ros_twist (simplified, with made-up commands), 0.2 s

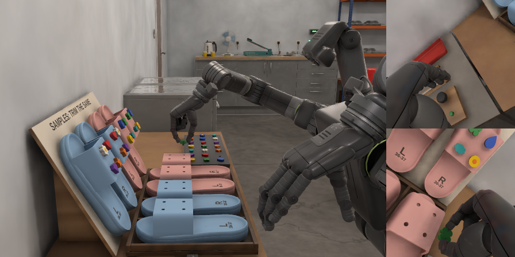R 539 -242 117, -1 0 -100, 100 -1 -1, 7, tips 15 31 125, 15 62 125, 6 45 64, -10 42 58, -21 41 52. L 359 419 185, 0 0 -100, -100 0 0, 96, tips 15 12 123, 21 -106 124, 4 -106 125, -13 -107 122, -28 -104 102. Base. Camera 530 909 432, -2 -97 -24, -100 2 0

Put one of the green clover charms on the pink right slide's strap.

right_twist: {linear: {x: 0.121, y: 0.165, z: -0.012}, angular: {x: 0.00, y: 0.00, z: 0.00}}
right_gripper: {position: 0.000}
right_thumb: {thumb_x: 0.000, thumb_y: 0.000, thumb_z: 0.000}
right_index: {index_x: 0.000, index_y: 0.000, index_z: 0.000}
right_middle: {middle_x: 0.000, middle_y: 0.000, middle_z: 0.000}
right_ring: {ring_x: 0.000, ring_y: 0.000, ring_z: 0.000}
right_little: {little_x: 0.000, little_y: 0.000, little_z: 0.000}
left_twist: {linear: {x: 0.000, y: 0.000, z: 0.000}, angular: {x: 0.00, y: 0.00, z: 0.00}}
left_gripper: {position: 0.096}
left_thumb: {thumb_x: 0.000, thumb_y: 0.000, thumb_z: 0.000}
left_index: {index_x: 0.000, index_y: 0.000, index_z: 0.000}
left_middle: {middle_x: 0.000, middle_y: 0.000, middle_z: 0.000}
left_ring: {ring_x: 0.000, ring_y: 0.000, ring_z: 0.000}
left_little: {little_x: 0.000, little_y: 0.000, little_z: 0.000}
cmd_vel: {linear: {x: 0.000, y: 0.000}, angular: {z: 0.00}}
